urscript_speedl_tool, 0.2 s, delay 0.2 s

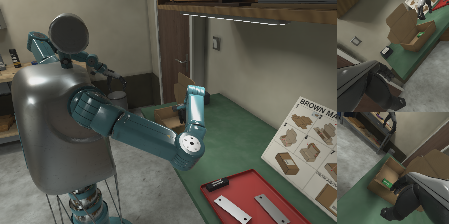R 51 540 915, 0 100 0, -21 0 98, 52, tips 15 13 124, 21 80 126, 4 80 125. L -337 492 1289, 5 100 1, -98 5 -18, 60, tips 15 -10 124, 21 -84 125, 4 -85 125. Base. Camera 1496, -2 46 89, 100 5 0

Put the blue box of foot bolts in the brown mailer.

speedl(in_tool([-0.049, -0.201, 0.012, 0.01, 0.00, 0.45]), a=5) # right
rq_move(56) # right
set_thumb([0.000, -0.056, 0.000]) # right
set_index([0.000, 0.057, 0.000]) # right
set_middle([0.000, 0.053, 0.000]) # right
speedl(in_tool([0.000, 0.000, 0.000, 0.00, 0.00, 0.00]), a=5) # left
rq_move(96) # left
set_thumb([0.000, 0.000, 0.000]) # left
set_index([0.000, 0.000, 0.000]) # left
set_middle([0.000, 0.000, 0.000]) # left
set_base([0.000, 0.000, 0.00])
